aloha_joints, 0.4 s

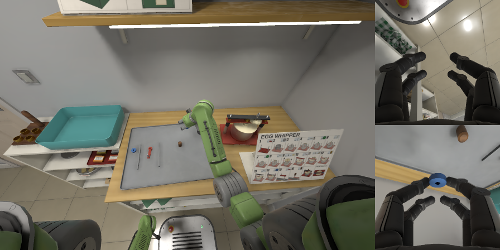R joints -14 -4 54 70 43 -108 -70, 610 -29 1029, 47 27 -84, -50 87 0, 23, tips 19 -19 147, 18 21 146, -18 12 144, -18 -12 144. L joints -2 -18 -12 72 147 58 147, 130 255 546, -9 24 -97, -83 51 21, 40, tips 18 28 147, 18 -28 147, -18 -28 147, -18 28 147. Torso joints 778. Base. Camera 108 -5 1620, 64 -4 -77, -7 -100 0
[-0.032, -0.309, -0.215, 1.255, 2.557, 1.006, 2.563, 0.32, 0.018, 0.028, 0.147, 0.018, -0.028, 0.147, -0.018, -0.028, 0.147, -0.018, 0.028, 0.147, -0.239, -0.063, 0.948, 1.217, 0.754, -1.884, -1.213, 0.19, 0.019, -0.019, 0.147, 0.018, 0.021, 0.146, -0.018, 0.012, 0.144, -0.018, -0.012, 0.144, 0.778, 0.000, 0.000, 0.000]

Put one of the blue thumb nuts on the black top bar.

[-0.033, -0.309, -0.215, 1.255, 2.557, 1.006, 2.563, 0.31, 0.018, 0.028, 0.147, 0.018, -0.028, 0.147, -0.018, -0.028, 0.147, -0.018, 0.028, 0.147, -0.017, -0.099, 1.045, 1.227, 0.926, -2.036, -1.282, 0.07, 0.019, -0.013, 0.145, 0.018, 0.012, 0.144, -0.018, 0.013, 0.144, -0.018, -0.014, 0.145, 0.778, 0.000, 0.000, 0.000]
